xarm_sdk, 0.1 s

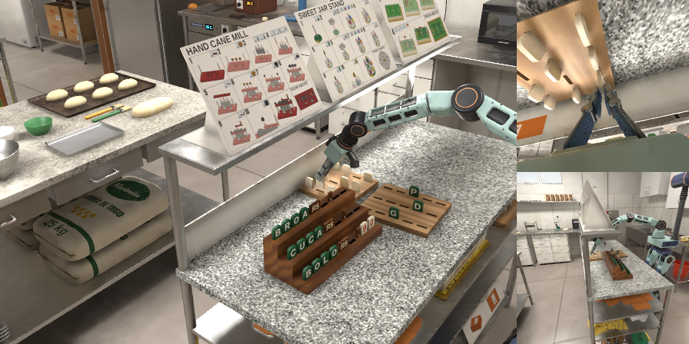R 835 -14 90, 52 -2 -86, 3 100 0, 8. Base. Camera -133 1433 1046, 58 -66 -48, -76 -64 -4
arm.set_servo_cartesian([834.9, -14.1, 89.8, 180.0, 31.2, 178.0])
arm.set_gripper_position(47)
base.move(0.0, 0.0, 0.0)

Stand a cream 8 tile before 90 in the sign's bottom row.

arm.set_servo_cartesian([823.3, -3.7, 122.8, 180.0, 30.7, 174.0])
arm.set_gripper_position(0)
base.move(0.0, 0.2, 0.0)
